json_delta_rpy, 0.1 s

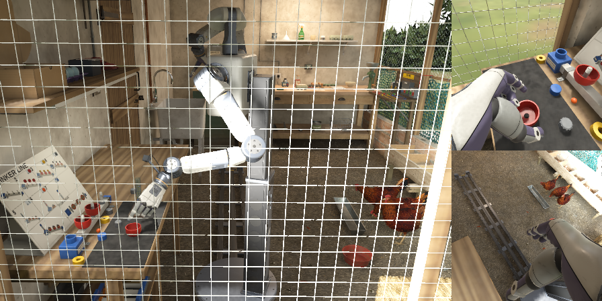R 300 -251 1350, 38 -8 -92, -61 -77 -18, 96, tips 15 -12 123, 21 106 124, 4 106 125, -13 107 122, -28 104 102. L 239 578 935, 59 13 -80, 22 -98 0, 47, tips 15 -4 124, 15 -90 126, 6 -43 74, -10 -40 66, -21 -39 60. Base. Camera -456 1618 1571, 29 -91 -31, -95 -31 1

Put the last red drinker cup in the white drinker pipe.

{"left": {"position": {"x": -12.5, "y": 0.5, "z": -0.6}, "rotation": {"roll": 0.2, "pitch": 0.2, "yaw": 0.8}}}
